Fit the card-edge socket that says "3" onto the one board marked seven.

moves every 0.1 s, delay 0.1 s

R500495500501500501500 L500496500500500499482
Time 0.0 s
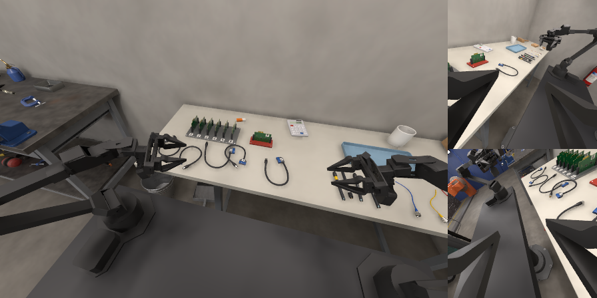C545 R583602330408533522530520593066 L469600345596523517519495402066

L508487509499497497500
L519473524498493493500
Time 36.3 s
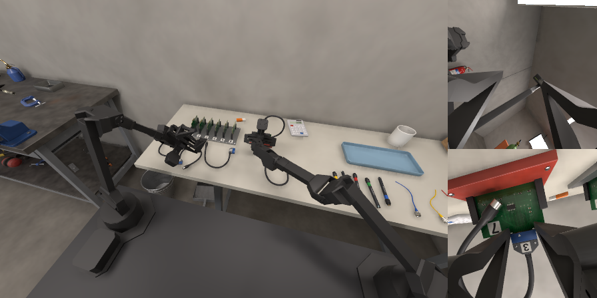C545 R557651429527541587404501529034 L480597360566444450435424501056

hold
R501443509510499503500
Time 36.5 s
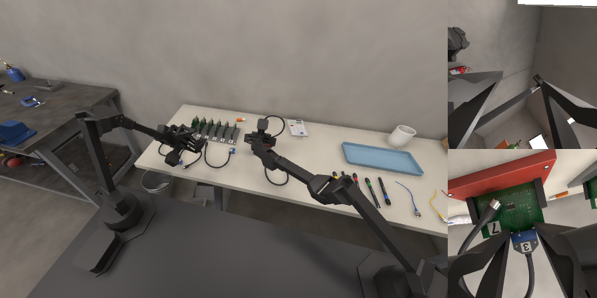C545 R557651429527541587404500529034 L480597360566444450435424501056

R500433509512499503500
R502418510515499504500
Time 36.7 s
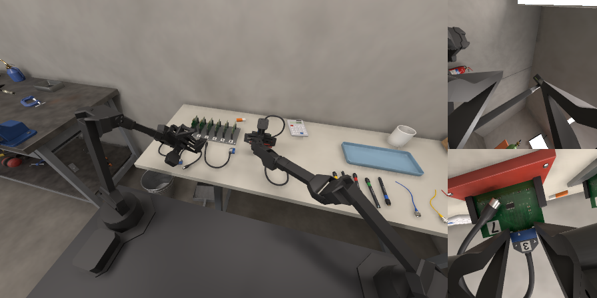C545 R557651429527541587404500529035 L480597360566444450435424501056

R503406509517499505500
R503404509
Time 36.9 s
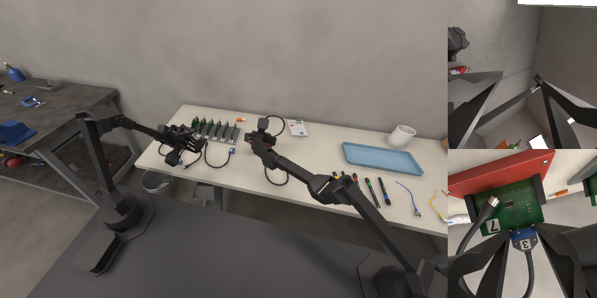C545 R557650429527541587404499530034 L480597360566444450435424501056

R503404509
hold
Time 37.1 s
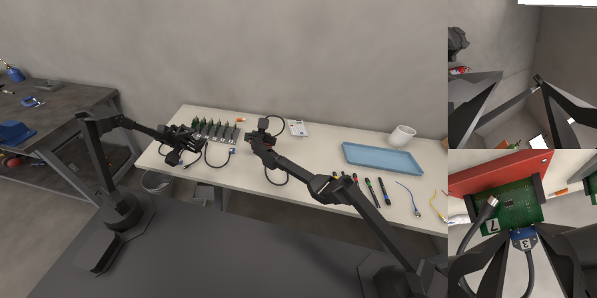C545 R557650429527541587405499530034 L480597360566444450435424501056

hold
R502417508514498504514
R502428507513499504500
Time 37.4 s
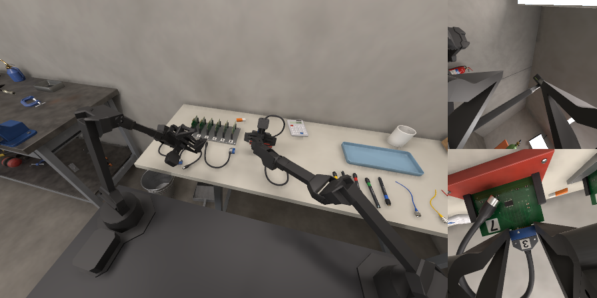C545 R557650429527541587404499529040 L480597360566444450435424501056

R503431507
R504433503
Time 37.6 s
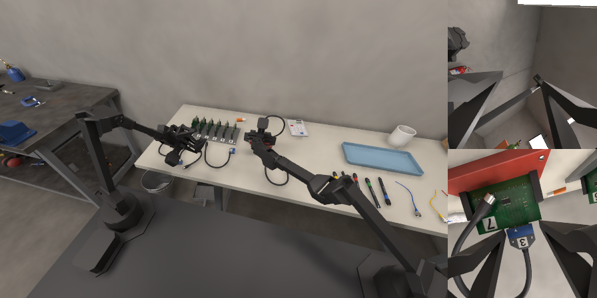C545 R557649430526539588404499529048 L480597360566444450435424501056

R501424491
R497415477510500506500
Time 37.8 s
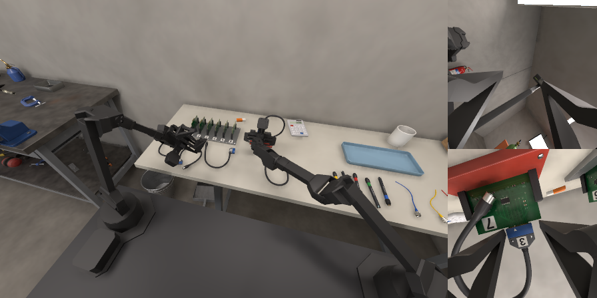C545 R558649430526538589404499529048 L480597360566444450435424501056

R491408464
R486403455
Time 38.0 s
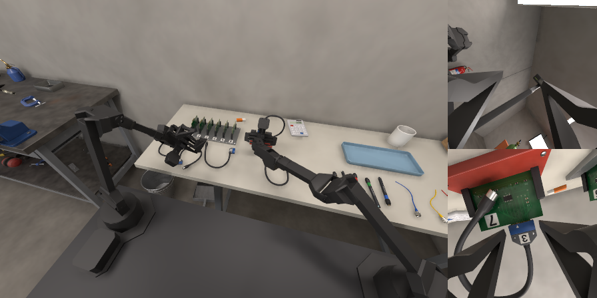C545 R558647427527538588404499530048 L480597360566444450435424501056

R486402451
R489409452
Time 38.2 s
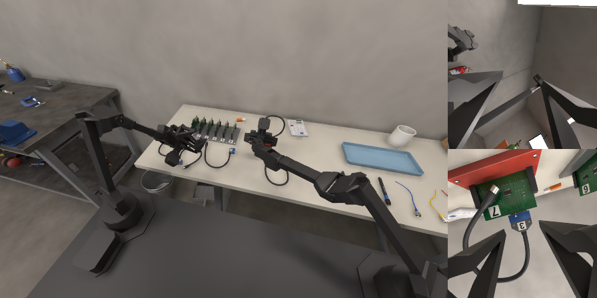C545 R555639420526537589404497529048 L480597360566444450435424501056

R492432460
R495449470
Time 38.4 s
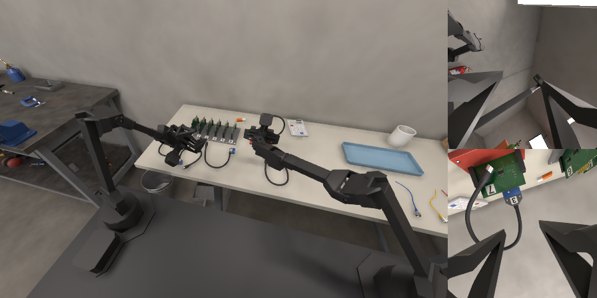C545 R553629413525535590404494529048 L480597360566444450435424501056

R498458481
hold
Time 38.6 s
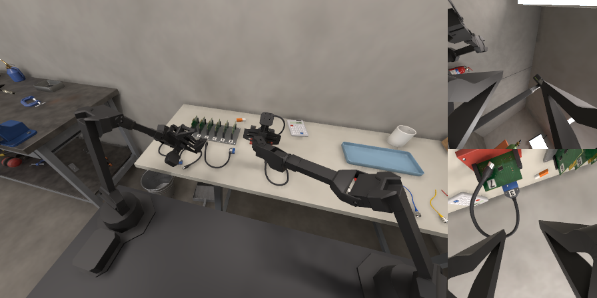C545 R552627409525535590404495529048 L480597360566444450435424501056

R502465494
hold
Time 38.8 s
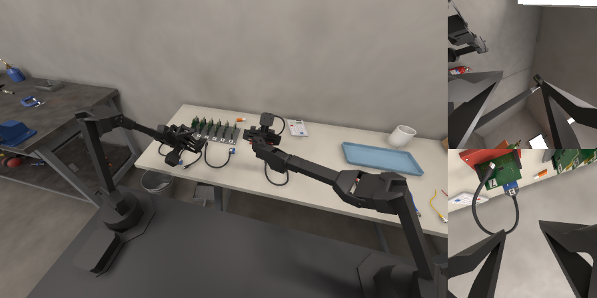C545 R552626408525535590404495528048 L480597360566444450435424501056

hold
hold
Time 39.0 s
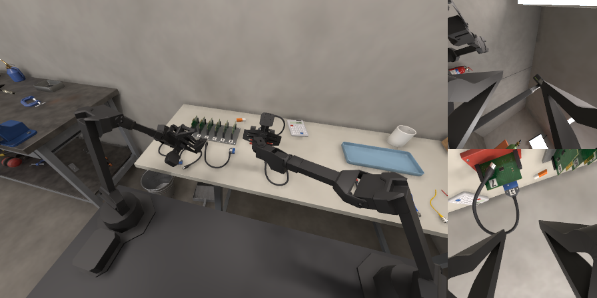C545 R552626408525535590404495528048 L480597360566444450435424501056

hold
hold
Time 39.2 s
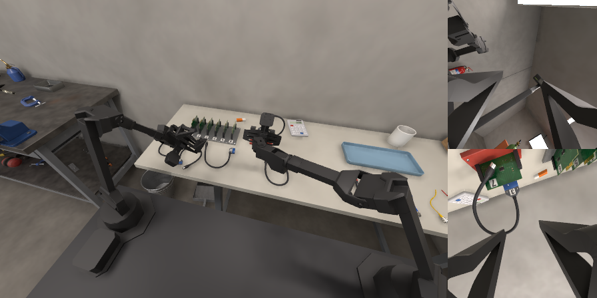C545 R552626408525535590404495528048 L480597360566444450435424501056

hold
hold
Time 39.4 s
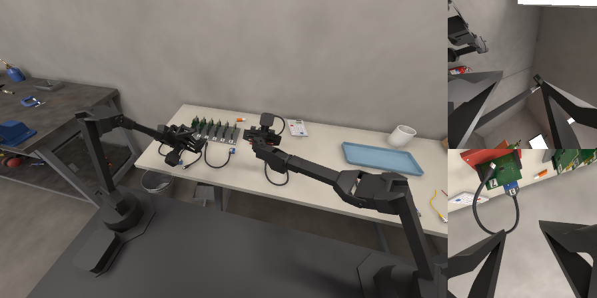C545 R552626408525535590404495528048 L480597360566444450435424501056

hold
hold
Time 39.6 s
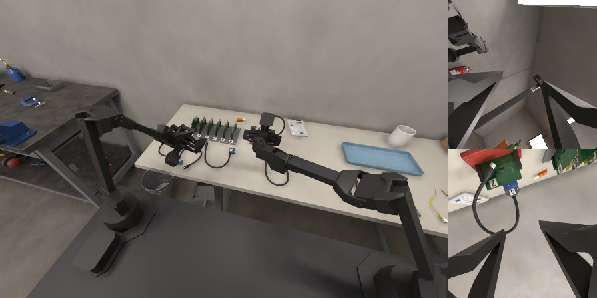C545 R552626408525535590404495528048 L480597360566444450435424501056

done
